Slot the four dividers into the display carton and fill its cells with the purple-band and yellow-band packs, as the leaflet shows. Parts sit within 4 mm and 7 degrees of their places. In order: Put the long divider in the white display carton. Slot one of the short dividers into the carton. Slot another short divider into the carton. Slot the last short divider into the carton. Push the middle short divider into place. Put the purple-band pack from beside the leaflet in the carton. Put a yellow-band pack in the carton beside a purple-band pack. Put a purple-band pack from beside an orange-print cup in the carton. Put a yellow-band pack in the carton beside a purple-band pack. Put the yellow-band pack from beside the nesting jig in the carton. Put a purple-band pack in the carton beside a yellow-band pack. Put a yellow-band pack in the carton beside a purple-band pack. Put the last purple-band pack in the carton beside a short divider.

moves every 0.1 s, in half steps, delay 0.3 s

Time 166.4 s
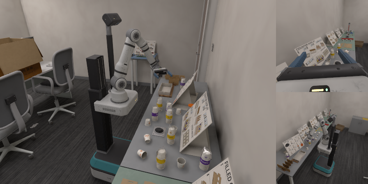C526 R547623580527506404404503474110e484545608

hold
B499500503
B495500509
B490500520
R496498502 B486500534
B481500546
R500500502 B477500558
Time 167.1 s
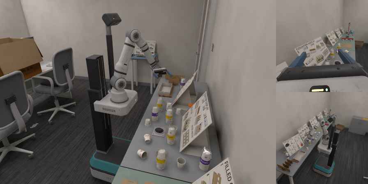C526 R546623581527507404404503473110e483545608

R498500502 B473499570
B470500582
B467499594
R498498500 B464498604
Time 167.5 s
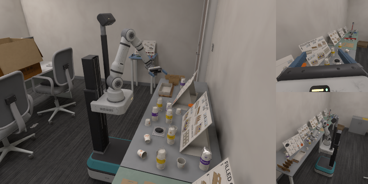C526 R536623595537506407407503463110e470545616

R498498500500498500500 B462498614
B460496622
R496498498 B459496626
B460497628
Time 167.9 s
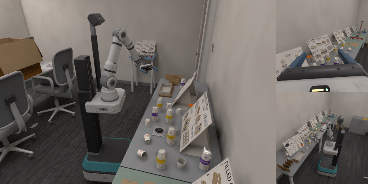C526 R522623614551506414414503449110e456545623

B458493627
B458492623
B462496615
B462493610
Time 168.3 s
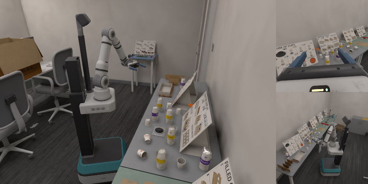C526 R492624643574506433433502426110e423545632

B462489595
B469495580
R506508516 B471494570
R504504502 B471489547
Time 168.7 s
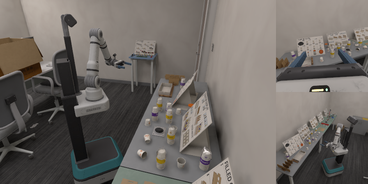C526 R459622659589506454454504411110e396545634

B478493533
R504504510 B483494525
R502504508500502500500 B488491513
R504494486502502500500 B494492507
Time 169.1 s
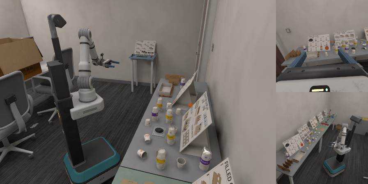C526 R437622668595506470470504405110e381545632

B500492505
R502504508 B507492508
B514492515
B521492524
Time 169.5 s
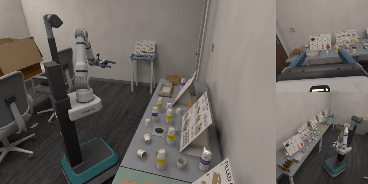C526 R431623669596506473473503404110e374545630

B527493535
R500500502 B533494549
B540496563
B545498573
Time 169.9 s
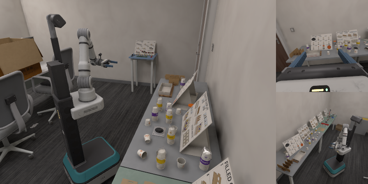C526 R437623675596506474473503404110e380545635

B550499581
R500500500 B553501586
B556503589
B557505588
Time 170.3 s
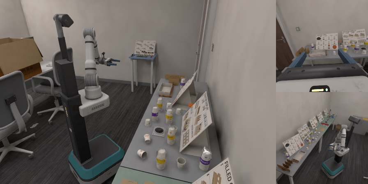C526 R442623690598506480480503402110e387545644

B558507586
R498500500 B557508580
B553508572
B549509565
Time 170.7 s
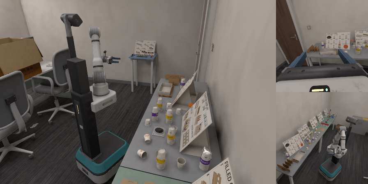C526 R442623714600506495495503400110e395545660

B545512551
B540512539
R502500498 B534512528
B527513516
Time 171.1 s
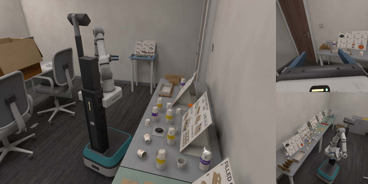C526 R436623742599506515515503401110e401545682

R502500502 B519513507
B512513500
hold
hold
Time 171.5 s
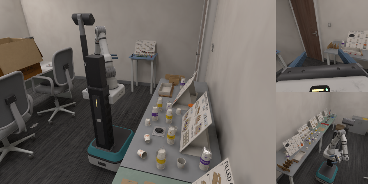C526 R432624755597506524524503403110e402545691

hold
hold
hold
hold
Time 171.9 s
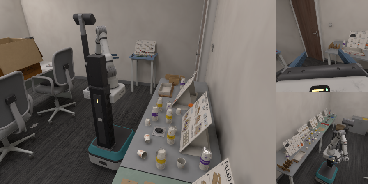C526 R433623757597506524524503403110e403545694

hold
hold
R512504500500502502460 B500500500
R530510501500502502460
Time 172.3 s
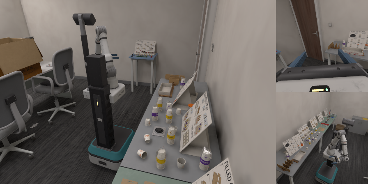C526 R433623757597506524523503403110e403545694

R556518505498504506460
R576524504498508508500
R590528506498508510460
R600532508496508510460
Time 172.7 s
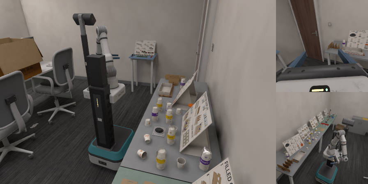C526 R440626757597509522521503402101e406545695

R604532506496510510460
R604534506498510512460
R602534508498508512461
R602532508498508510500
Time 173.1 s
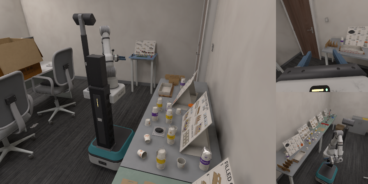C526 R461632758598516514514502401065e414545699

R604534506498510510500
R604534508498510512500
R602534508500508512500
R602532508500508512500
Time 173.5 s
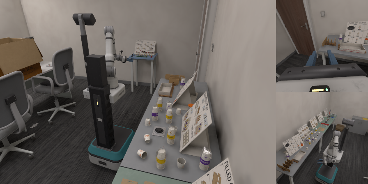C526 R481639760597523508508502400033e422547703

R604532508498510510500
R604532508500510510500
R602532508500508512500
R602532508500508512500
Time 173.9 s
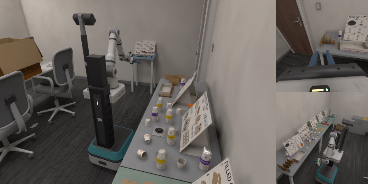C526 R503646761595532501500501400026e433550709

R602532508500508510500
R604534510500508510500
R604532508500508512500
R602532508502508512500
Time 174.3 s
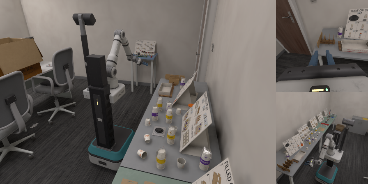C526 R529655763591541493492501400026e449558715

R602532508502510510500
R602532510502510510500
R602532510502508510500
R602532510502508510500
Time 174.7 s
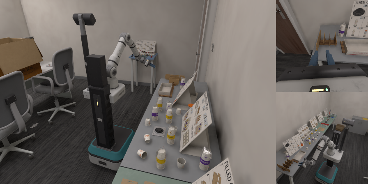C526 R551662764586548487484501401026e463567719

R602532510502508512500
R600532510502508512500
R594530508502508510500
R582526508502506508500
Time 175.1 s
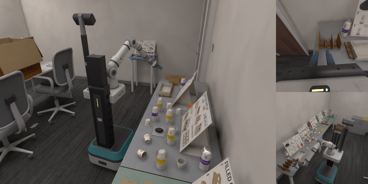C526 R574669766581556481477500403026e477580722

R560518507502504504500
R538510505502502502500
R518504504
hold
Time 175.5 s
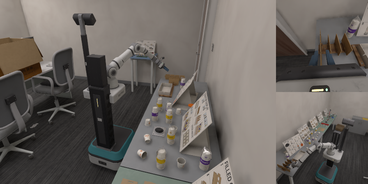C526 R591675767576561478472500404026e487594723

R500498500500500500500
R498498500
hold
R502502500
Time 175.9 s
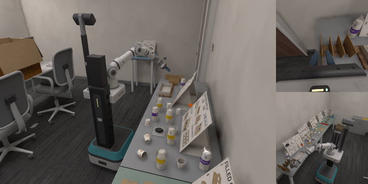C526 R594676767575562478472500404026e489597724

R514508498
R530520491
R552534487
R566546483498500498500
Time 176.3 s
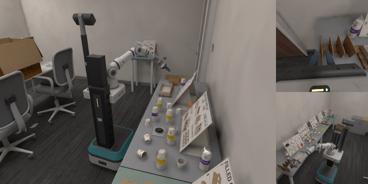C526 R594676767575562478471500404026e489597724

R562552483
R548546487500500498490
R530532491
R516520496500500500500
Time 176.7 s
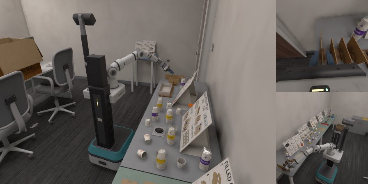C526 R605685764575561477471499404026e495608723

R508508498
R502502498
hold
R500500500500500500485
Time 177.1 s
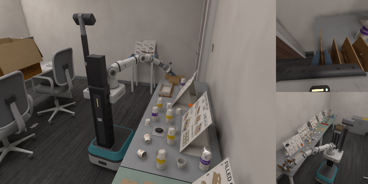C526 R611691762575561476471499404016e499620722

hold
hold
hold
hold
